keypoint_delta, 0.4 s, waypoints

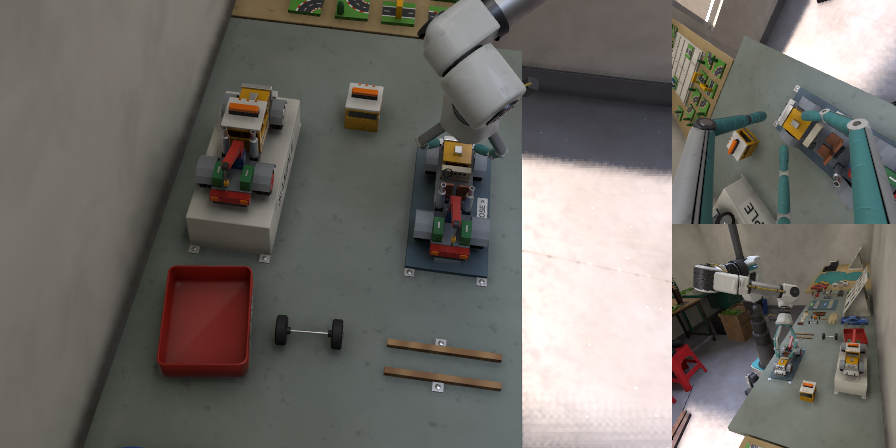R 219 908 888, 7 83 56, -12 56 -82, 61, tips 0 -37 200, 32 18 200, -32 18 200. Camera 1016, 3 79 61, 100 -3 0

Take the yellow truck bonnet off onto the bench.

R504540494501499502502500503t500500499i500500499m500500500
